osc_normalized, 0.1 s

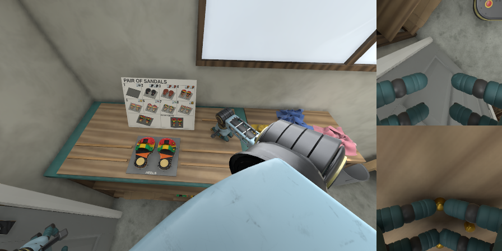R 322 -501 858, 1 -21 -98, 100 2 0, 6, tips 19 -10 108, 19 12 108, -19 7 108, -19 -6 108. L 343 315 962, 17 0 -98, -98 0 -17, 22, tips 19 19 109, 19 -19 109, -19 -19 109, -19 19 109. Base. Head -40 53. Camera 108 -48 1565, 46 -39 -80, -64 -77 0

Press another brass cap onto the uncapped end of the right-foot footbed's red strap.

[-0.004, -0.005, 0.011, 0.000, 0.000, 0.000, 1.00, 0.000, 0.000, 0.000, 0.000, 0.000, 0.000, 0.000, 0.000, 0.000, 0.000, 0.000, 0.000, 0.000, 0.000, 0.000, 0.000, 0.000, 0.000, 0.62, 0.000, 0.000, 0.000, 0.000, 0.000, 0.000, 0.000, 0.000, 0.000, 0.000, 0.000, 0.000, 0.000, 0.000, 0.000, 0.000, 0.000]
